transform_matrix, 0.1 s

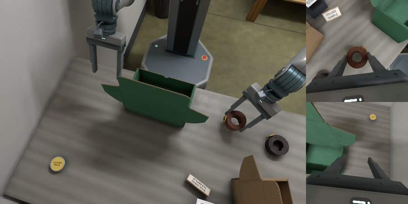R 615 -204 975, 44 -1 -90, -1 -100 0, 90. L 620 338 862, 35 -29 -89, -64 -77 0, 76. Base. Camera 962 92 1686, -36 -11 -92, -29 96 0
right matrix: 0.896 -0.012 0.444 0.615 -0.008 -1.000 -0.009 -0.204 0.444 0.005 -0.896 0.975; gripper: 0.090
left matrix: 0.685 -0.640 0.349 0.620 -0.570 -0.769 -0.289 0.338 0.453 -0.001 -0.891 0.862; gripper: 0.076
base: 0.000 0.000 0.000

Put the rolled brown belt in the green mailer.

right matrix: 0.896 -0.012 0.444 0.615 -0.008 -1.000 -0.010 -0.204 0.444 0.005 -0.896 0.975
left matrix: 0.685 -0.641 0.345 0.620 -0.571 -0.767 -0.293 0.338 0.452 0.004 -0.892 0.875; gripper: 0.067
